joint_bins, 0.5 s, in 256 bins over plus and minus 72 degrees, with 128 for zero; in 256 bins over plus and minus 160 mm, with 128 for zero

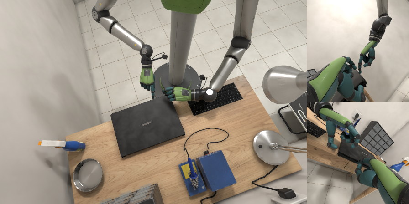R joints 22 41 -73 112 -23 -53 77, 437 -84 2, 32 10 -94, 90 26 34, 0, tips 33 79 94, 29 112 121, 6 40 64, -10 38 59, -22 37 55. L joints 9 19 -22 84 102 -60 -89, 459 23 38, 13 -67 -73, -14 72 -68, 34, tips 15 -13 110, 15 -80 111, 6 -44 74, -10 -40 66, -22 -39 60. Camera 784 97 867, -30 -16 -94, -28 96 -7

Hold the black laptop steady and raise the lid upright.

128 128 128 128 128 128 128 0 128 128 128 129 127 128 128 128 128 128 128 128 128 128 128 129 127 128 127 128 128 128 89 128 128 128 128 128 128 128 128 128 128 128 128 128 128 128
